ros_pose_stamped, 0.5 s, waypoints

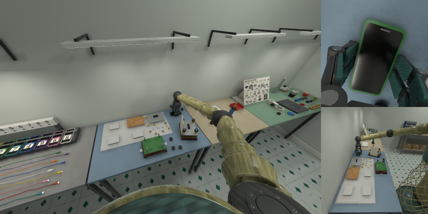R 915 -469 16, 0 0 -100, 100 -8 0, 67. Base. Camera 131 -29 829, 73 -25 -64, -32 -95 0
pose: {position: {x: 0.9153, y: -0.4688, z: 0.0155}, orientation: {x: -0.734, y: -0.679, z: -0.001, w: 0.001}}
gripper: {position: 0.0670}
base: {forward: 0.0000, left: 0.0000, turn_left: 0.000}

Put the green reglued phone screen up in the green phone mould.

pose: {position: {x: 0.9120, y: -0.4648, z: 0.0320}, orientation: {x: -0.731, y: -0.682, z: -0.001, w: 0.001}}
gripper: {position: 0.0538}
base: {forward: -0.0001, left: 0.0000, turn_left: 0.000}
